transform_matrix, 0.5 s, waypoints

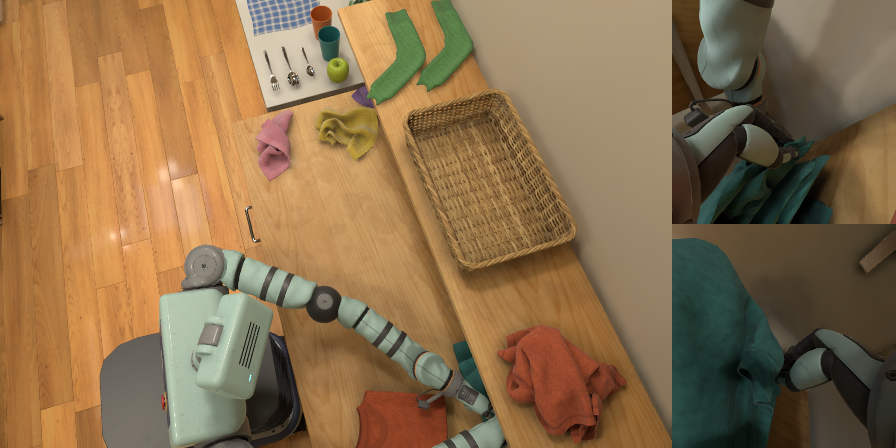R 862 -267 866, 26 6 -96, 97 2 26, 0, tips 12 32 104, 18 43 106, 5 42 106. L 737 -268 870, 51 -50 -69, -49 49 -72, 0, tips 14 -32 104, 18 -44 106, 3 -44 105. Base. Camera 412 -198 2130, 6 38 -93, 97 -23 -4
right matrix: -0.034 0.965 0.258 0.862 0.998 0.020 0.056 -0.267 0.049 0.260 -0.964 0.866; gripper: 0.000; thumb: 0.012 0.032 0.104; index: 0.018 0.043 0.106; middle: 0.005 0.042 0.106
left matrix: -0.704 -0.489 0.515 0.737 -0.710 0.492 -0.504 -0.268 -0.006 -0.721 -0.693 0.870; gripper: 0.000; thumb: 0.014 -0.032 0.104; index: 0.018 -0.044 0.106; middle: 0.003 -0.044 0.105
base: 0.000 0.000 0.000

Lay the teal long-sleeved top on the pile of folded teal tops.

right matrix: -0.035 0.966 0.256 0.862 0.998 0.021 0.057 -0.266 0.049 0.258 -0.965 0.864; thumb: 0.016 0.058 0.091; index: 0.016 0.024 0.096; middle: 0.004 0.030 0.099
left matrix: -0.704 -0.489 0.515 0.738 -0.710 0.491 -0.504 -0.266 -0.006 -0.721 -0.693 0.870; thumb: 0.016 -0.057 0.092; index: 0.016 -0.023 0.095; middle: 0.004 -0.035 0.100
